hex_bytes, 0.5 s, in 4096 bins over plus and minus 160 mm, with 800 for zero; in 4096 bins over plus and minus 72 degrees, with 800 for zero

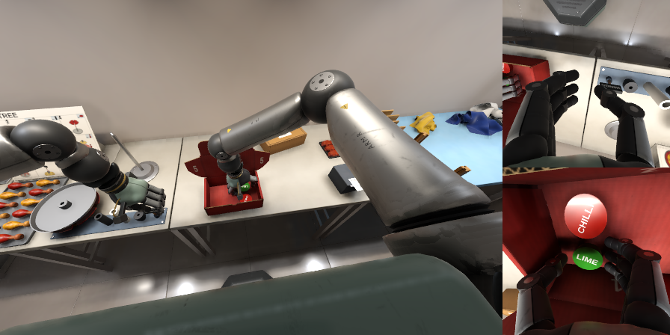R -31 635 390, 17 97 17, -96 20 -18, 59, tips 0 -39 145, 23 36 146, 0 37 147, -23 37 147. L -322 515 238, 16 99 3, -97 16 -18, 24, tips 0 22 145, 23 -20 147, 0 -20 147, -23 -20 147. Base. Head -9 52. Camera 666, 0 79 62, 100 0 0

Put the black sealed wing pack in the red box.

7BE7F35148008008008958008008008007D0802800800800800800800800800800800800800CED800800800800800800800800800800800800800800800800800
